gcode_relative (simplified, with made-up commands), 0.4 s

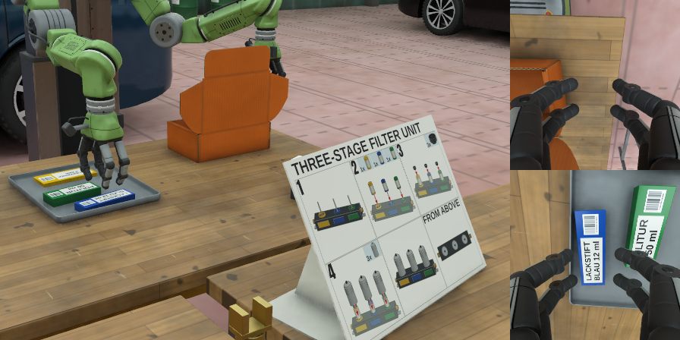R 609 -230 70, -1 0 -100, -99 -15 1, 48, tips 19 -32 147, 18 32 147, -18 31 147, -18 -31 147. L 332 420 137, 2 0 -100, 0 100 0, 40, tips 19 28 147, 18 -28 147, -18 -28 146, -18 29 146. Base. Camera 1954 -830 602, -75 57 -33, 59 80 3

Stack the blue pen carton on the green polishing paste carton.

T1 G91 G1 X0.0 Y-0.1 Z-15.2 A0.0 B0.0 C0.0 S48.6
T2 G91 G1 X0.0 Y0.0 Z0.0 A0.0 B0.0 C0.0 S40.1
